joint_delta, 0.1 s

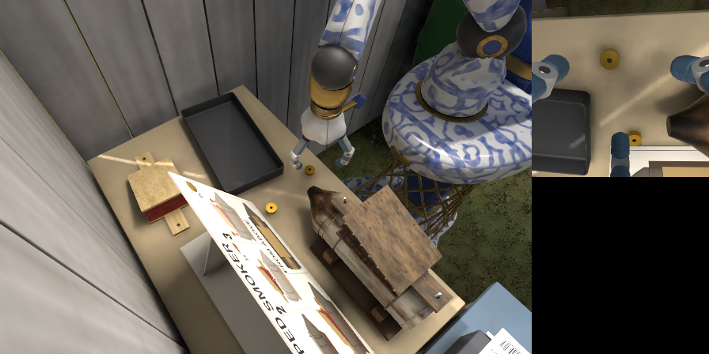R joints 48 29 45 130 -40 38 -33, 386 -62 103, -5 -5 -100, 48 87 -7, 88, tips 0 -52 147, 44 26 147, -45 26 147. Torso joints 544. Base. Camera 732 279 719, -29 -47 -83, -85 53 -1

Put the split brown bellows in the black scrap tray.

R510425600494560578450532t500482500i517509500m484509500
